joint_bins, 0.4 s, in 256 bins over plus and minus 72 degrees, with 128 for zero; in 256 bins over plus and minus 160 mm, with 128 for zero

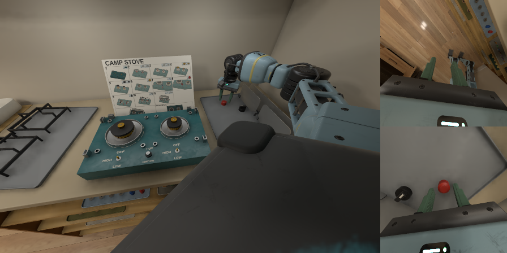R joints 101 77 -83 65 -90 84 -118, 449 -665 39, 1 1 -100, 96 27 1, 45. L joints 125 71 -77 125 -72 107 -124, 367 328 221, 0 0 -100, -2 -100 0, 38. Torso joints 439. Base. Head -46 46. Camera 151 -58 472, 48 -50 -72, -72 -70 0

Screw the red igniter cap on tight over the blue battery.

125 127 127 127 129 124 128 105 128 128 128 128 128 128 128 88 128 128 128 128 128 128
